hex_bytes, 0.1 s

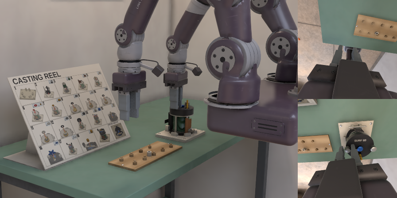R 104 372 1638, 0 100 -1, 47 1 88, 23. L -51 315 1255, 0 100 0, 59 0 81, 32. Base. Camera 1348, 0 21 98, 100 -1 0

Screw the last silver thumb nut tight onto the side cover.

800800800804808556C05800800800800800800A97800800800
